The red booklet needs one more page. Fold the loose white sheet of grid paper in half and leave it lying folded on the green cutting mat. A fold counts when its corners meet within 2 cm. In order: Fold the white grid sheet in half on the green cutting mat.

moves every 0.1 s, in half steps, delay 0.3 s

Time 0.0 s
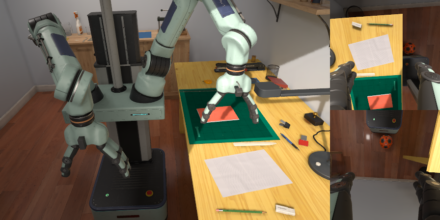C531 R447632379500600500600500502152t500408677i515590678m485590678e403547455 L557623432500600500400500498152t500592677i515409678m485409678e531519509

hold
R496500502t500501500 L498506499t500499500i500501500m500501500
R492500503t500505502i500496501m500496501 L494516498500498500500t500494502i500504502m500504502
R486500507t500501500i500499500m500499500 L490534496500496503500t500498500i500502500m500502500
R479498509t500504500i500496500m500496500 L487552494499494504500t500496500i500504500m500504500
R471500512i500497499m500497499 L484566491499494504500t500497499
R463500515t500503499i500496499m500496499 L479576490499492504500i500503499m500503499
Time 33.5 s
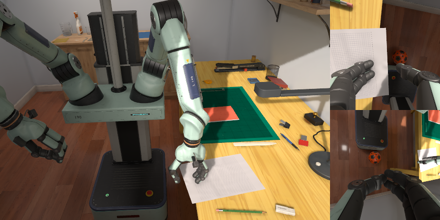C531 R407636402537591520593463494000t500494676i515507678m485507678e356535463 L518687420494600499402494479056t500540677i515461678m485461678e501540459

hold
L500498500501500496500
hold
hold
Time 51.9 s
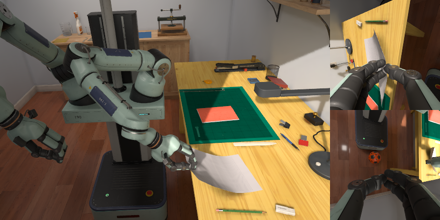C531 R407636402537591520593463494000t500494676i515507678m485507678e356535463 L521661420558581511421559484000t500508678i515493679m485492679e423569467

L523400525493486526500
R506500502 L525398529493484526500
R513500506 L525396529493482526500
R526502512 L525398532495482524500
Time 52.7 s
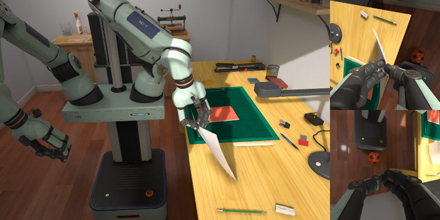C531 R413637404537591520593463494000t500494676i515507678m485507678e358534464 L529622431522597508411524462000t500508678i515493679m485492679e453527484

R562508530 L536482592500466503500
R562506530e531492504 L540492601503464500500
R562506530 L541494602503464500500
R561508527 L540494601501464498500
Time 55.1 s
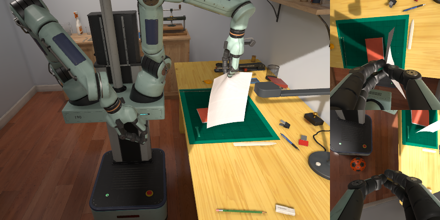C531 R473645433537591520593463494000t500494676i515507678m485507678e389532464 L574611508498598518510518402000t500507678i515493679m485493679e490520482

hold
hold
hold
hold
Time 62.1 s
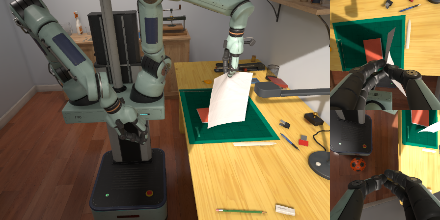C531 R473645433537591520593463494000t500494676i515507678m485507678e389532464 L574610507500599512501512401000t500507678i515493679m485493679e489517488

L500496500490544502500e504480554
L500498500497552500500
L498500499500560500500e501490530
L500500500500568500500e502492523
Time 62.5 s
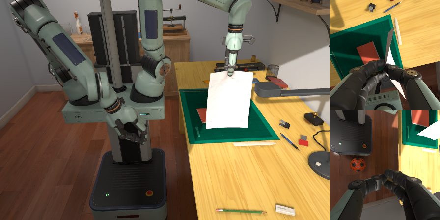C531 R473645433537591520593463494000t500494676i515507678m485507678e389532464 L574609507500600501474500403000t500507678i515493679m485492679e490512499

L500500500500574500500
L500498500500578500500
L500500500500580500500
L500500500500580500500e505492531
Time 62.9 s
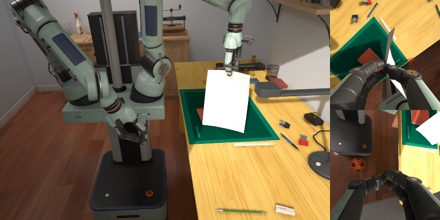C531 R473645433537591520593463494000t500494676i515507678m485507678e389532464 L574609507500600500428500431000t500507678i515493679m485492679e490510506

L500500500500582500500e502496513
L500500500500582500500e500500503
L500500500500582500500e500500500
L500500500500582500500e500500500
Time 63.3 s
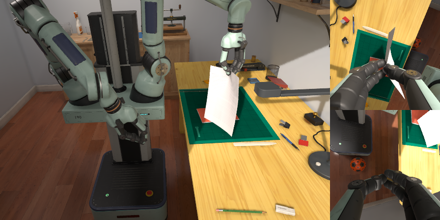C531 R473645433537591520593463494000t500494676i515507678m485507678e389532464 L574609507500600500403500476000t500507678i515493679m485492679e491508512

L500498500500582500500e500500500
L498500499500580500500e500500500
L500500500500576500500e498500499
L499500502500572500500e500500500
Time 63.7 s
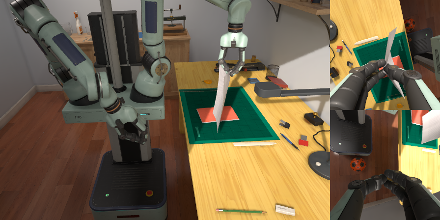C531 R473645433537591520593463494000t500494676i515507678m485507678e389532464 L574609507500600500407500536000t500507678i515494679m485492679e491509513

L499500502500566500500e500500500
L500500500502558501500e501500496
L500502497506548502500e506504484
L501506496512540505500e508508470
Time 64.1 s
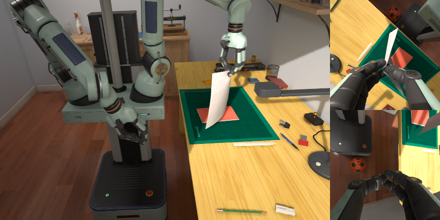C531 R473645433537591520593463494000t500494676i515507678m485507678e389532464 L574609507500600500439500579000t500507678i515494679m485492679e491508513

R500500500 L501508493514536505500e509508468
L501508493516534503500e509504481
L500506494516530503500e508502494
L501506496514522502500
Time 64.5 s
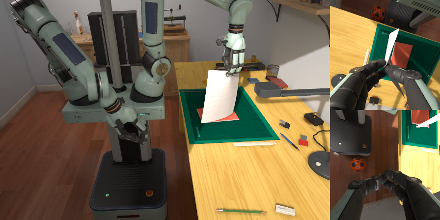C531 R473645433537591520593463494000t500494676i515507678m485507678e389532465 L574610506498600506470494595000t500507678i515494679m485492679e492510508

L500504497509512502500
L498502499503504500500
L500500500
hold
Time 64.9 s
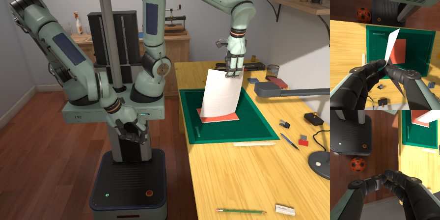C531 R473645433537591520593463494000t500494676i515507678m485507678e389532465 L574611505498599517489483598000t500507678i515494679m485492679e494510507

L500500500500500500500
hold
hold
hold
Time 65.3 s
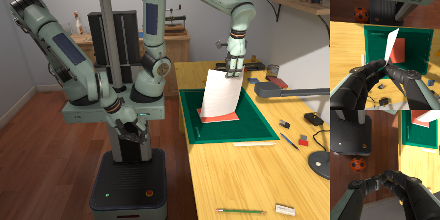C531 R473645433537591520593463494000t500494676i515507678m485507678e389532465 L574611505498598517490483598000t500507678i515494679m485492679e494510507

hold
hold
hold
hold
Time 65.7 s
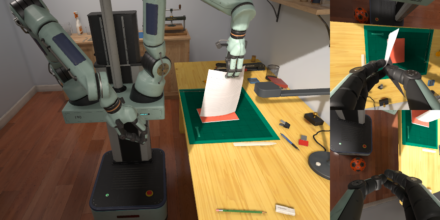C531 R473645433537591520593463494000t500494676i515507678m485507678e389532464 L574611505498598517490483598000t500507678i515494679m485492679e494510507

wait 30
R506500502 L501504493
R514502505498500499500 L500512484
R525504508500500497500 L502522473
R533508510500500494500 L503530463
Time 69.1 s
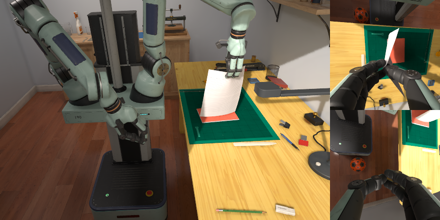C531 R473645433537591520593463494000t500494676i515507678m485507678e389532464 L574611505498598517490483598000t500507678i515494679m485492679e494510507

R542508513500498494500 L505534454494500500500
R547508517500498494500 L505534451487500499500
R548508518500500494500 L504532453479500497500
R546508514499500492500e524510497 L501532456471500496500
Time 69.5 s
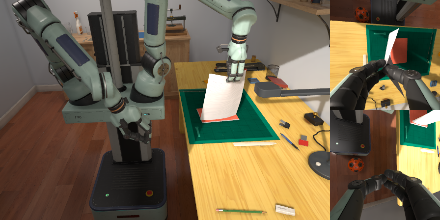C531 R479646435539590520592461494000t500494676i515507678m485507678e392534463 L575617499498598517490483598000t500507678i515494679m485492679e499511506

R546508514499500492500e524510497 L502534464466500497500
R548508515498500493500 L502536473463500497500
R548508515500500494500 L502542486464500495500
R545508515501500493500 L501546496469500496500e526498528
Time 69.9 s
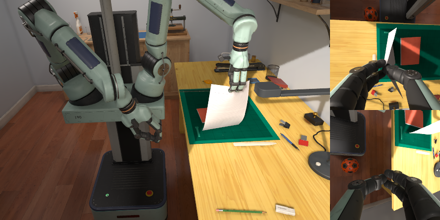C531 R490648438544588520590456495000t500494676i515507678m485507678e398536463 L576625487500600498490502599000t500507678i515494679m485492679e503510511

R543508514499500492500 L499552504473500498500e534502519
R538506512 L501552511479500497500e537504519
R529506509498500496500 L499542513486500498500e532506518
R519504506 L498528509491500498500e522504511
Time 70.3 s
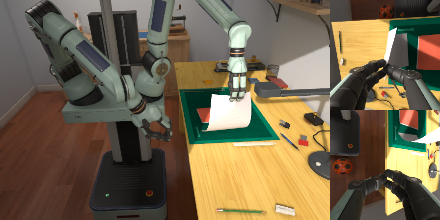C531 R500650442548585520588452495000t500494676i515507678m485507678e403539461 L576635485502597475490525596000t500507678i515494679m485492679e509510518

R507502501 L497514503
R502500501501500498500
hold
hold
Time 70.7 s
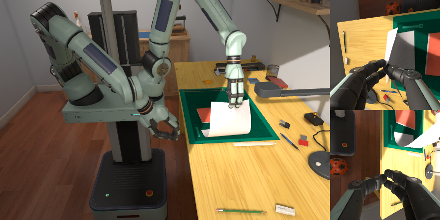C531 R505650443549585520587451496000t500494676i515507678m485507678e405540461 L576641487503595468490532594000t500507678i515494679m485492679e514510521

hold
hold
hold
hold
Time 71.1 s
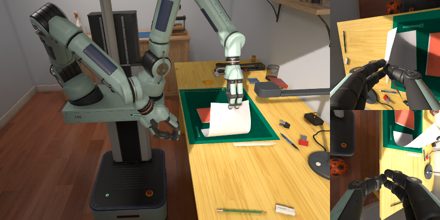C531 R505651443550584520587450496000t500494676i515507678m485507678e405541461 L576641487503595468490532594000t500507678i515494679m485492679e514510521

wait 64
R506500502 L499510507494500500500
R516502506500500497500 L497522516487500499500e522506511
R529506509 L496536526483500498500
R536506510498500496500 L495546533479500497500
R538506512500500494500 L494548534476500497500
R541506514500500494500 L493546536473500498500
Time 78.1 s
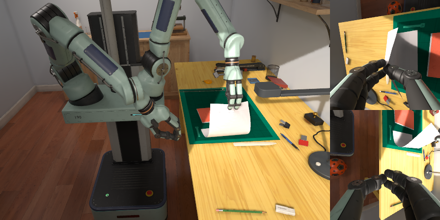C531 R507651444551584520586449496000t500494676i515507678m485507678e407542460 L576644489503593462490538592000t500507678i515494679m485492679e519512524

R539508513500500494500 L493544536473500498500
R532504509500500494500 L495534530479500497500
R519504506 L497518519489500498500e533520542
R509502502500500497500 L496508507494502498500e518512529
